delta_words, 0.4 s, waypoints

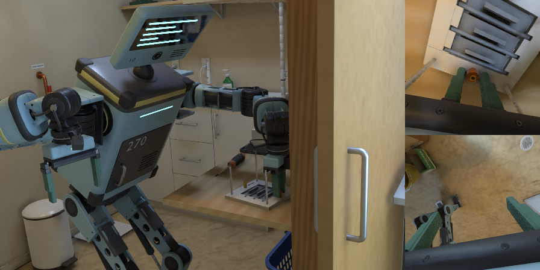R -333 370 973, 0 100 0, -70 0 -71, 110. L 194 510 1210, 0 100 1, 55 -1 84, 27. Base. Camera 542, -2 26 97, 100 7 0

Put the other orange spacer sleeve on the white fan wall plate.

R right 0 L left 36 up 58 away 22 tipaway 0 open 4 B500500500
